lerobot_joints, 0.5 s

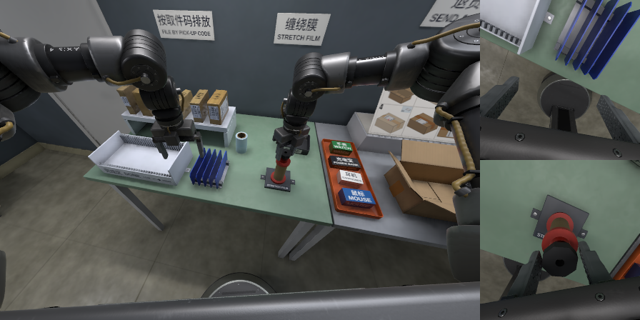R joints 112 23 -116 99 -71 18 -38, 541 -193 164, 0 0 -100, 38 -93 0, 51. L joints 111 23 -100 103 -84 18 169, 513 168 212, 0 0 -100, 0 -100 0, 110. Torso joints 722. Base. Camera 129 -4 597, 67 -3 -74, -5 -100 0
{"right_j1.pos": 112.2, "right_j2.pos": 23.1, "right_j3.pos": -115.6, "right_j4.pos": 98.7, "right_j5.pos": -70.7, "right_j6.pos": 17.8, "right_j7.pos": -38.0, "right_grip.pos": 46, "left_j1.pos": 110.7, "left_j2.pos": 23.5, "left_j3.pos": -100.5, "left_j4.pos": 103.1, "left_j5.pos": -83.7, "left_j6.pos": 17.9, "left_j7.pos": 168.9, "left_grip.pos": 100, "t1.pos": 722.1, "forward.pos": 0.0, "left.pos": 0.0, "turn_left.pos": 0.0}

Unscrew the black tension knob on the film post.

{"right_j1.pos": 111.7, "right_j2.pos": 23.4, "right_j3.pos": -114.7, "right_j4.pos": 98.9, "right_j5.pos": -71.3, "right_j6.pos": 17.3, "right_j7.pos": 32.4, "right_grip.pos": 46, "left_j1.pos": 110.7, "left_j2.pos": 23.4, "left_j3.pos": -100.5, "left_j4.pos": 103.0, "left_j5.pos": -83.7, "left_j6.pos": 18.0, "left_j7.pos": 168.9, "left_grip.pos": 100, "t1.pos": 722.1, "forward.pos": 0.0, "left.pos": 0.0, "turn_left.pos": 0.0}
